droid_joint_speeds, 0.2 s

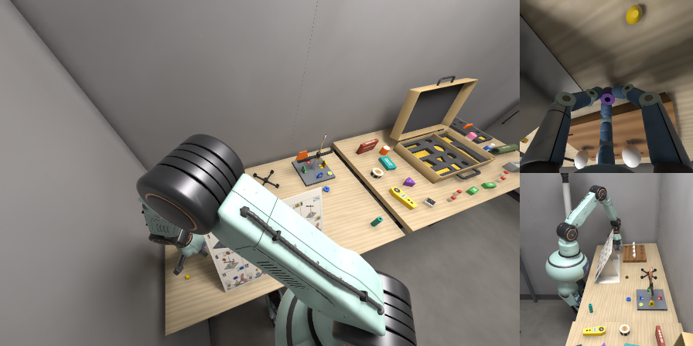R joints -51 47 104 -19 32 32, 295 360 39, 2 -12 -99, 81 58 -6, 16, tips 0 -13 146, 15 9 146, -15 8 146. Torso joints 305. Base. Camera 43 190 771, 60 -17 -78, -27 -96 0

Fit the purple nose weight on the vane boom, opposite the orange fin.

[0.04, -0.24, -0.25, -0.01, 0.50, 0.16, 0.99, 0.000, 0.000, 0.000, 0.000, 0.000, 0.000, 0.000, 0.000, 0.000, 0.000, 0.000, 0.000, 0.00]
